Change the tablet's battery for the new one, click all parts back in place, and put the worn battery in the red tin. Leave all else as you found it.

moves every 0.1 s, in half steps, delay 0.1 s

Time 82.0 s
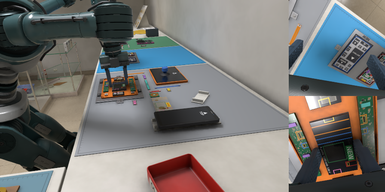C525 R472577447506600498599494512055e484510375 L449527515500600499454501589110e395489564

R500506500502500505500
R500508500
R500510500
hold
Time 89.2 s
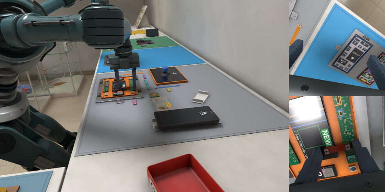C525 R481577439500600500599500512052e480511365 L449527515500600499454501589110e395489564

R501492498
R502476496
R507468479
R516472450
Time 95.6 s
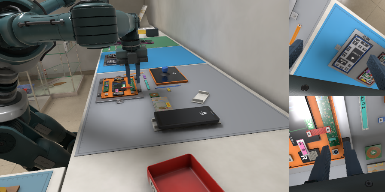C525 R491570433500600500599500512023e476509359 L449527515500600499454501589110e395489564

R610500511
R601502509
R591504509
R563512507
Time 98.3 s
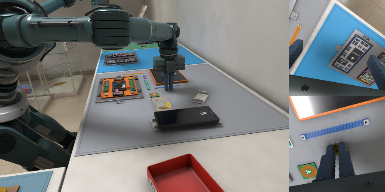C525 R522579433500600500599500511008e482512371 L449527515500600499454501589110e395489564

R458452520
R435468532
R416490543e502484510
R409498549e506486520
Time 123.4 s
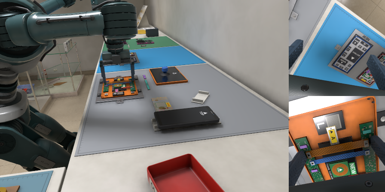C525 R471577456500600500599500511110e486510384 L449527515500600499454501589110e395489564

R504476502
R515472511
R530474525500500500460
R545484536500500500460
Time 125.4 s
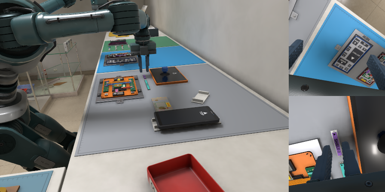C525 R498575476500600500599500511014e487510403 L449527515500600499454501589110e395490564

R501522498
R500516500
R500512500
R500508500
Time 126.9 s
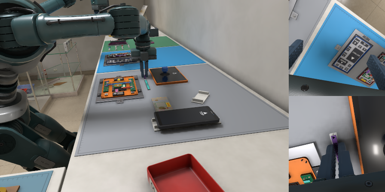C525 R499579476500600500599500511007e487512402 L449527515500600499454501589110e395490564

R462452476
R441468462
R421488451497498501500
R414498447
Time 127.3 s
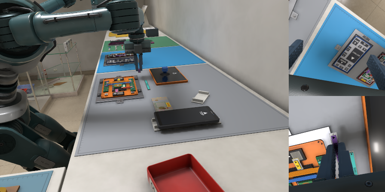C525 R491571471500600501599500511007e487508396 L449527515500600499454501589110e395490564

R412500447e496490461
R412502447
R416502448
R429510454
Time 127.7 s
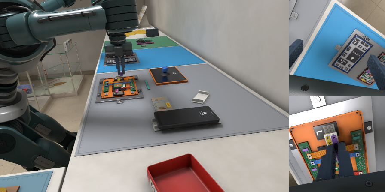C525 R471570460500600500599500512007e486506387 L449527515500600499454501589110e395489564

R443514465
R465520480
R486524492
R496520498
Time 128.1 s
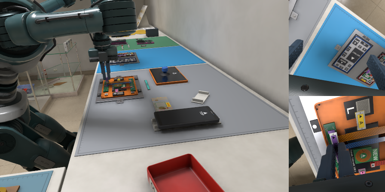C525 R459573452500600500599500511007e486508383 L449527515500600499454501589110e395489564

R500514500
R502512501
R502512501
hold
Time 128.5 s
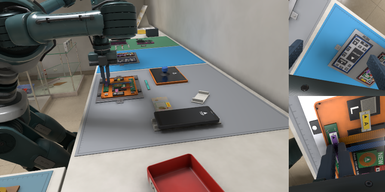C525 R458576452500600500599500512007e486509383 L449527515500600499454501589110e395489564

hold
R501510498
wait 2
R501504498
R501498498
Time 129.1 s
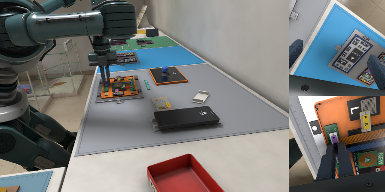C525 R458576452500600500599500512007e486510383 L449527515500600499454501589110e395489564

hold
hold
R501498498500500500514
hold
hold
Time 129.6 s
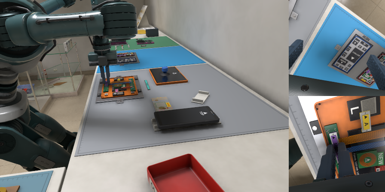C525 R458576452500600500599500512009e486510383 L449527515500600499454501589110e395489564

hold
R502496501
R505484502
R514472502e497478497
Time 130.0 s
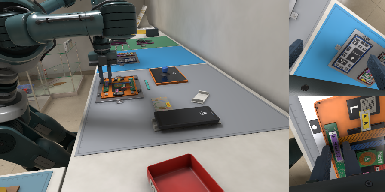C525 R458576452500600500599500512021e486509383 L449527515500600499454501589110e395489564

R544474505
R573484509
R592492511
R596498511
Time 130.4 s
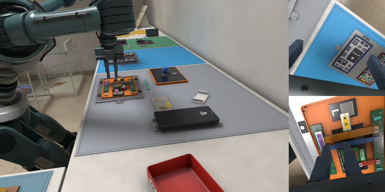C525 R468571453500600500599500511021e485506380 L449527515500600499454501589110e395489564

R596500511
R595500513501500498500
R587502511
R571506508
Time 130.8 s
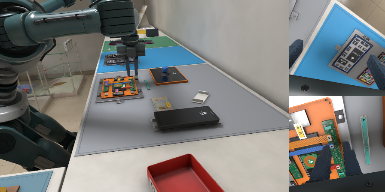C525 R489570455499600500599501511021e485507380 L449527515500600499454501589110e395489564

R548512506e502500510
R524516505
R510510502
hold
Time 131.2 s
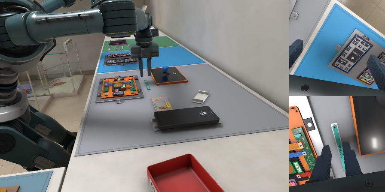C525 R500573456500600500599500512021e486508383 L449527515500600499454501589110e395489564

R500500500
hold
R499502497500500500489
R502510486
R505518476
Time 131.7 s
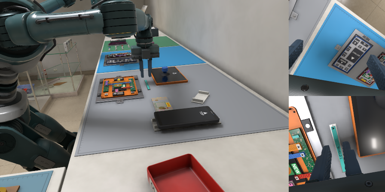C525 R500573456500600500599500512021e486508383 L449527515500600499454501589110e395489564

R503522475
R502524481
R501522489
R502516496
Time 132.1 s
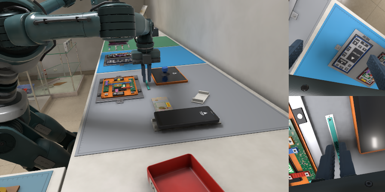C525 R501578451500600500599500512010e485510379 L449527515500600499454501589110e395489564

R500510500
R500506500
hold
hold
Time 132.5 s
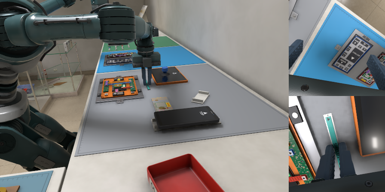C525 R501580451500600500599500512010e485511379 L449527515500600499454501589110e395489564

R500502500500500500490
hold
hold
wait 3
R500486500
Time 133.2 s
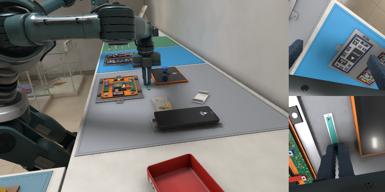C525 R501580451500600500599500512007e485511379 L449527515500600499454501589110e395489564

R494468499
R473454496
R451454493
R434474490
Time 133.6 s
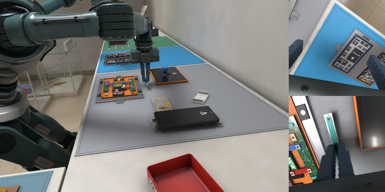C525 R499574450500600500599500512007e484509377 L449527515500600499454501589110e395489564

R431500488
R452520494
R479526497e500504500
R494522499
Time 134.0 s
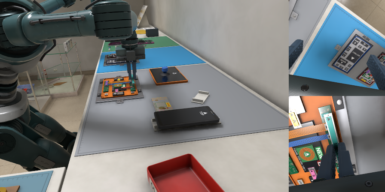C525 R486573449500600500599500512007e483509374 L449527515500600499454501589110e395489564

R497514501
R500512500
R502512501
hold
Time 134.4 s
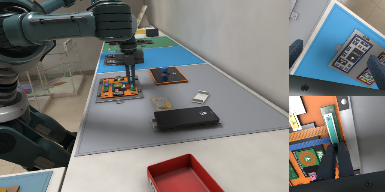C525 R485576449500600500599500512007e483509374 L449527515500600499454501589110e395489564

hold
hold
hold
R500504500
R500500500
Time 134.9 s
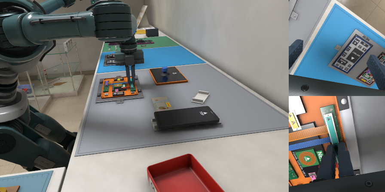C525 R485576449500600500599500512007e483509374 L449527515500600499454501589110e395489564

R500498500
hold
hold
R502498501500500500514
hold
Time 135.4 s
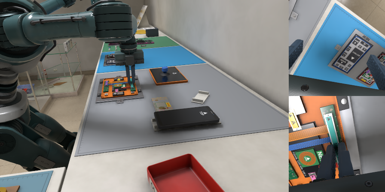C525 R485576449500600500599500512007e483509374 L449527515500600499454501589110e395489564

R500498500
hold
R500496500
R500488500
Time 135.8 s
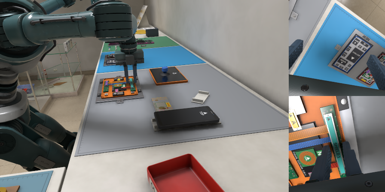C525 R485576449500600500599500512021e483509374 L449527515500600499454501589110e395489564

R500478500500494500531
R500468500500484500500
R506462505500470500500
R518460515500458500500
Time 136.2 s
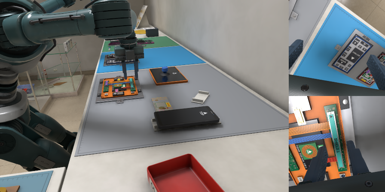C525 R485570449500600500598500520039e483507374 L449527515500600499454501589110e395489564

R529466522500452500500
R539476531500450500500
R543486535500450500500
R545494536500448500500e508494536
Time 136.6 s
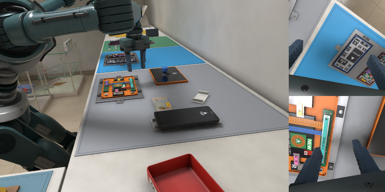C525 R492564454500600500584500554052e484505378 L449527515500600499454501589110e395489564

R547500537501448498500e507496538
R549500538503448499500e507500543
R547500537502450501500
R547500537500450500500
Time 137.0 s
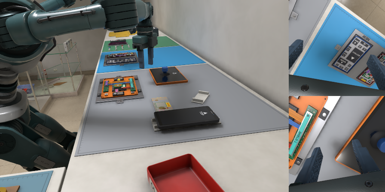C525 R503563462499600500558500582052e486505387 L449527515500600499454501589110e395489564

R545502536501448498500
R543500535501448498500
R540500532501448498500
R534500527501450498500
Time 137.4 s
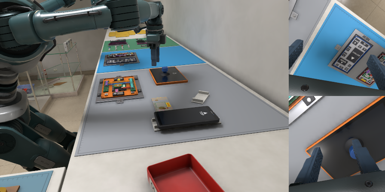C525 R513563470499600500522500598052e487506398 L449527515500600499454501589110e395489564

R526500521501454498500
R519500515501462498500
R513500510500474500500
hold
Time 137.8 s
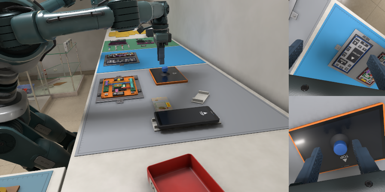C525 R518563474500600500490500600052e487507405 L449527515500600499454501589110e395489564

hold
R500500500
hold
R506508501500500500490
R517524501
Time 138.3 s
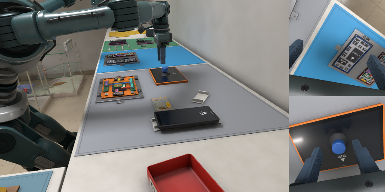C525 R519563474500600499488500599052e487507406 L449527515500600499454501589110e395489564

R519536502
R514542502
R508536502
R503526499
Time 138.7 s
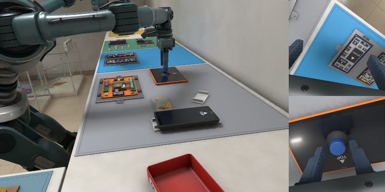C525 R522570474499600499488501599042e487510408 L449527515500600499454501589110e395489564

R500514500
R500506500
hold
R500500500503500499474
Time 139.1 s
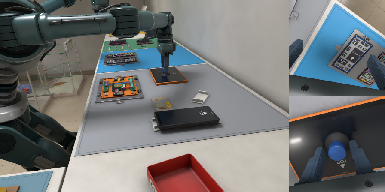C525 R522574474500600499488501599042e487512409 L449527515500600499454501589110e395489564

hold
R500500500500500500500
hold
hold
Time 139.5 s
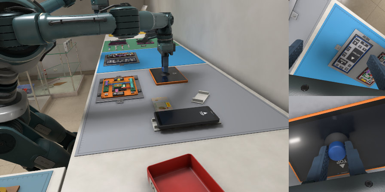C525 R522574474500600501488499599028e487512408 L449527515500600499454501589110e395489564

hold
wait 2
R500484500
R497464497
R486444492
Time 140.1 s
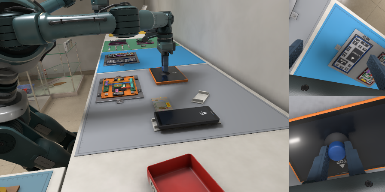C525 R522572474500600500488500599027e487512408 L449527515500600499454501589110e395489564

R469438481
R444456468
R423482456
R414496452e498490428
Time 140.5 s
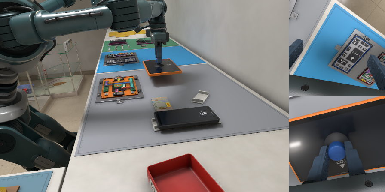C525 R513562469501600500488500599027e487506400 L449527515500600499454501589110e395489564

R412500451e494488436
R412500451
R412500451
R412500451
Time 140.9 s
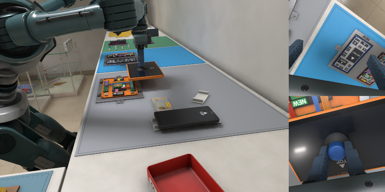C525 R494561459501600501488499599027e486505385 L449527515500600499454501589110e395489564

R414500452497500501500
R418504454
R427510458
R451520473
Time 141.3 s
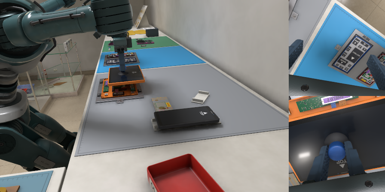C525 R475562449501600500488500599027e483505375 L449527515500600499454501589110e395489564

R475528487
R491528496
R498520499e501504498
R500508500e500496500
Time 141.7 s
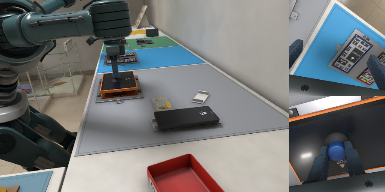C525 R470567446500600500488500599027e483508372 L449527515500600499454501589110e395489564

hold
hold
hold
R500506500502500501500
R500512500
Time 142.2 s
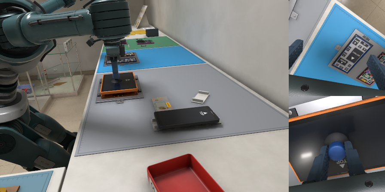C525 R470568446500600500488500599027e483507372 L449527515500600499454501589110e395489564

R500512500503502499500
R500508500
R500508500500500500500
R500510500
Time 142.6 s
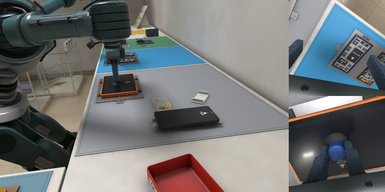C525 R470571446500600502488499599027e482508372 L449527515500600499454501589110e395489564

R500516500
R500520500
R500526500
R500528500
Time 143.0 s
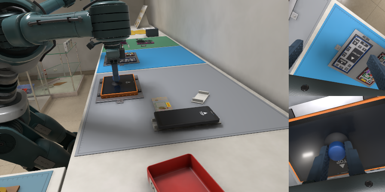C525 R470571446500600501488499599027e483509372 L449527515500600499454501589110e395489564

R500530500
hold
hold
hold
